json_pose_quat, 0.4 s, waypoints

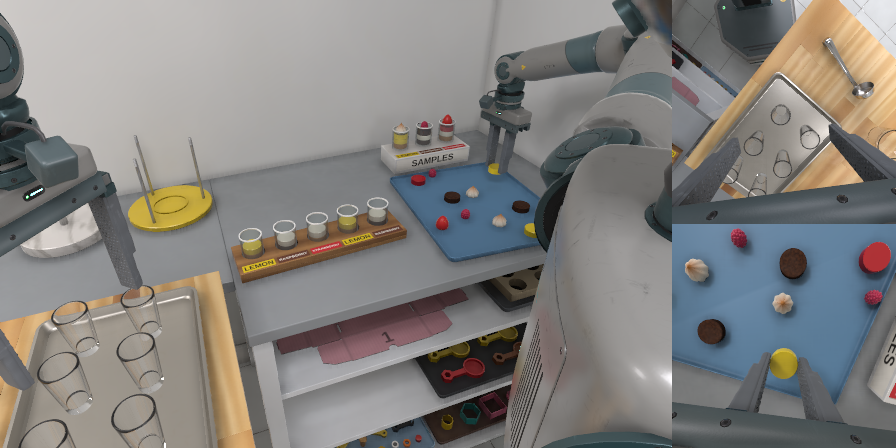R 204 -873 71, 0 0 -100, 72 -69 0, 39. L 551 112 315, 0 0 -100, 0 100 0, 128. Base. Camera 182 308 637, 33 -76 -56, -93 -37 -4
{"right": {"position": [0.204, -0.873, 0.071], "rotation": [0.000, 0.920, 0.393, -0.001], "gripper": 0.039}, "left": {"position": [0.551, 0.112, 0.315], "rotation": [0.000, 0.000, -1.000, -0.001], "gripper": 0.128}, "base": [0.000, 0.000, 0.000]}

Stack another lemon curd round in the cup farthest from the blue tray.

{"right": {"position": [0.269, -0.803, 0.118], "rotation": [0.000, 0.919, 0.393, 0.000]}, "left": {"rotation": [0.000, 0.000, -1.000, 0.000]}}
